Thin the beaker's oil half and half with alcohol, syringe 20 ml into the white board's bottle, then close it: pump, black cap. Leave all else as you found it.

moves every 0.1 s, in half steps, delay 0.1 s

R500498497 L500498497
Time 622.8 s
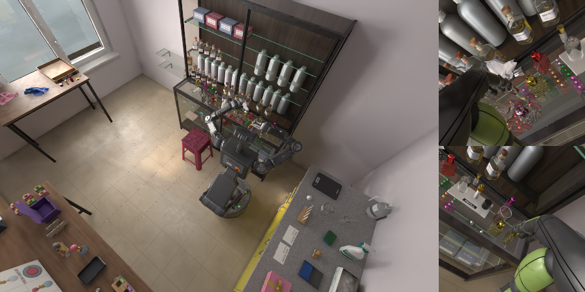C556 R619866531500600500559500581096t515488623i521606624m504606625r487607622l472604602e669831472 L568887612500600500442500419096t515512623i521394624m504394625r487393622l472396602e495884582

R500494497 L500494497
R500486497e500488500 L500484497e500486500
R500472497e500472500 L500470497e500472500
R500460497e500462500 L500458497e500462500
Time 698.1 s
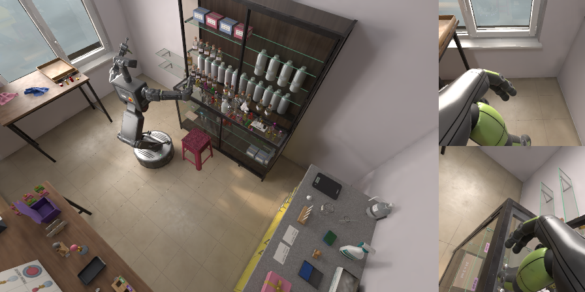C556 R426898710503600502430500572036t515522624i524572625m506572625r490540566l479539560e439837621 L251851810523582552593496464062t515492624i524415625m507415625r490460566l479461559e230863730

B547489502
B542490502
B536491502
B529493502
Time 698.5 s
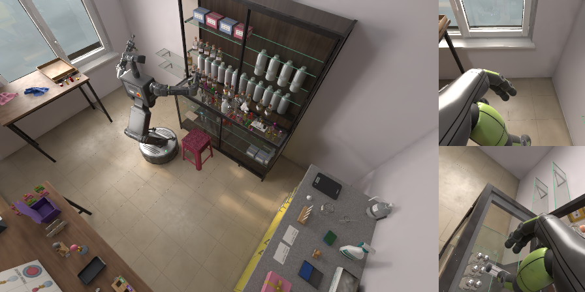C556 R438898726503600502430500571036t515522624i524572625m506572625r490540566l479539560e452837636 L263851824523582552593496465062t515492624i524415625m507415625r490460566l479461559e242863744

B521495502
B513497501
hold
hold
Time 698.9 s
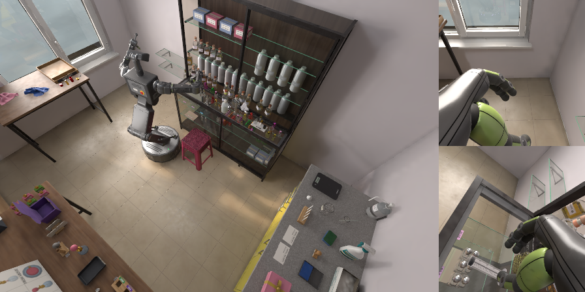C556 R442898731503600502430500571036t515522624i524572625m506572625r490540566l479539560e456837641 L267851829523582553594496465062t515492624i524415625m507415625r490460566l479461559e245863749

B500500500
R499506499
R500520503
R496538501500498500500
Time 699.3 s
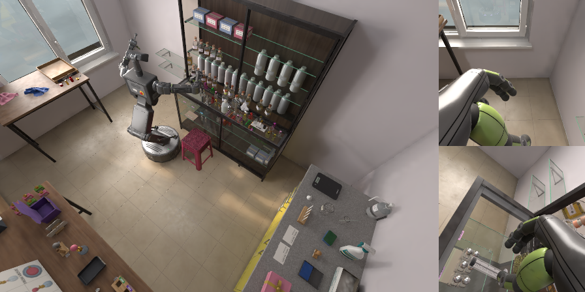C556 R441899731503600502430500571036t515522624i524572625m506572625r490540566l479539560e456838642 L266851829523582553594496465062t515492624i524415625m507415625r490460566l479461559e246863749

R492550497500496500500
R492556494
R490560495500498500500
R492558497501498499500
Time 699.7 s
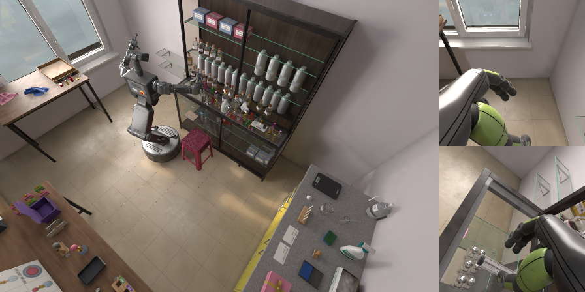C556 R440912731503600502428500570036t515522624i524572625m506572625r490540566l479539560e455843644 L266851829523582553594496465062t515492624i524415625m507415625r490460566l479461559e246863749

R495552497
R500538497e497512511
R500522497
R499508499
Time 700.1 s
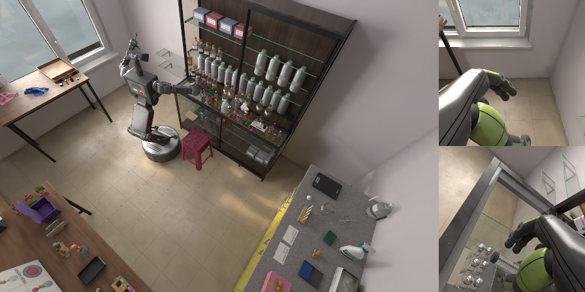C556 R440920731503600503428500569036t515522624i524572625m506572625r490540566l479539560e454846645 L267851829523582553594496465062t515492624i524415625m507415625r490460566l479461559e246863749

hold
hold
hold
R500500497
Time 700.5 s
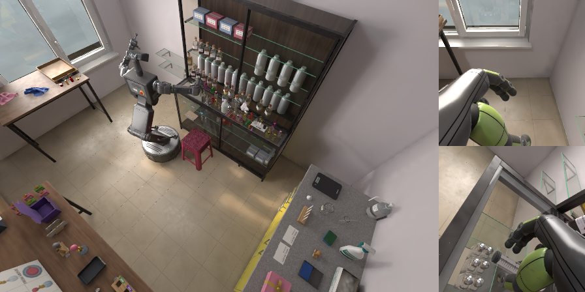C556 R439921731503600503428500569036t515522624i524572625m506572625r490540566l479539560e454847645 L266851829523582553594496465062t515492624i524415625m507415625r490460566l479461559e246863749

R500504497
R500506497
R499508499
R499508499
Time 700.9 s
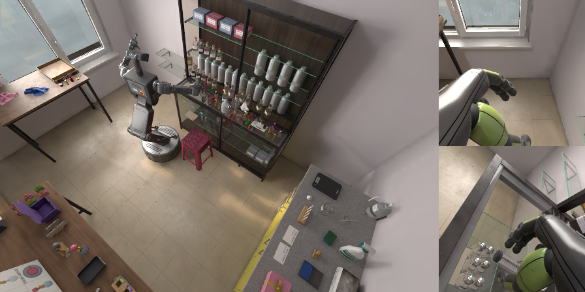C556 R439923731503600503428500569036t515522624i524572625m506572625r490540566l479539560e454847646 L266851829523582553594496465062t515492624i524415625m507415625r490460566l479461559e246863749

R499498499
hold
hold
hold
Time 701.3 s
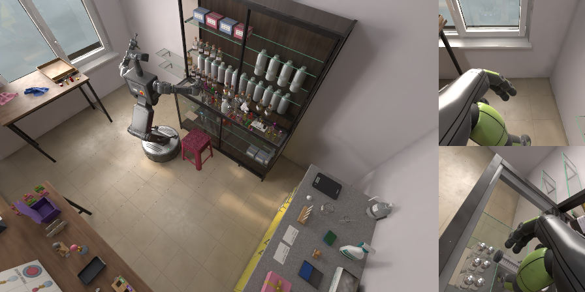C556 R439922731503600503428500569036t515522624i524572625m506572625r490540566l479539560e454847646 L267851829523582553594496465062t515492624i524415625m507415625r490460566l479461559e246863749

R500498497
hold
Rt500502500m500499500
R500498497499498501500t500505500i500496500m500495500
R502496496t500505500
R502496496t500505500i500495500m500495500
R502496496501500501500t500504500i500496500m500495500
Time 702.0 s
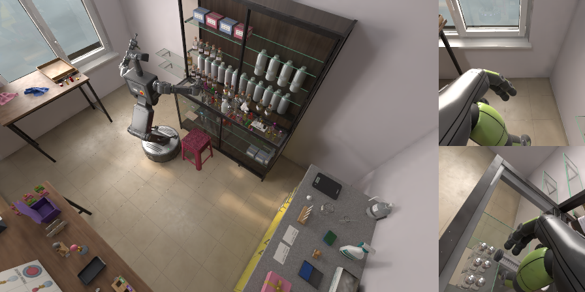C556 R440922730502600502427500569026t515526624i524568625m506567625r490540566l479539560e454847646 L267851829523582553594496465062t515492624i524415625m507415625r490460566l479461559e246863749

Rt500504500i500496500m500495500
Rt500504500i500495500m500495500
R499498499t500504500i500495500m500495500
Rt500499500i500495500m500499500
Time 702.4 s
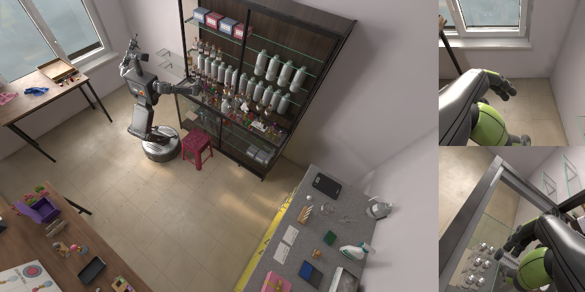C556 R440922730502600502427500569018t515530625i524563625m506563626r490540566l479539560e454848645 L266851829523582553594496465062t515492624i524415625m507415625r490460566l479461559e246863749

Rt500502499i500499500m500499499
Rt501511497i499497499m500495498r500500499l500500499
Rt502521493i499494497m500491496r500500497l501500497
Rt502524491i498490496m500489495
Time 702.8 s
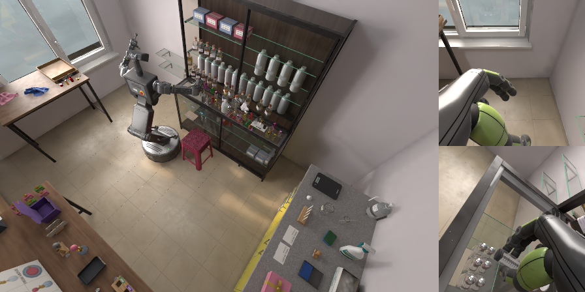C556 R440922730502600502427500569016t516531624i523563625m506562625r490540565l479539559e454848645 L266851829523582553594496465062t515492624i524415625m507415625r490460566l479461559e246863749

Rt502522492i499489496r500500497
Rm499488495r500500497l501500497
R500492497
R500486497r500500497
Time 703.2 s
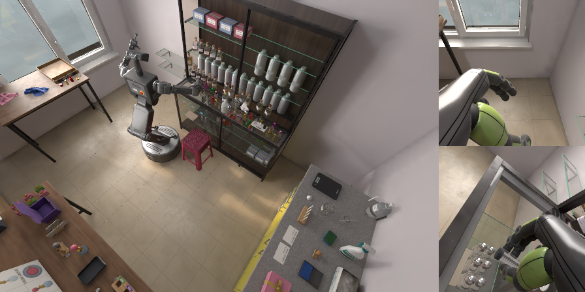C556 R440922730502600502427500569015t516532624i524562625m506562625r490540561l479539555e454847645 L267851829523582553594496465062t515492624i524415625m507415625r490460566l479461559e246863749

R499472499r500500497l500500498
R499458499
R482448495504498496500m500489495r500501497l500500498
R450444489510494494500
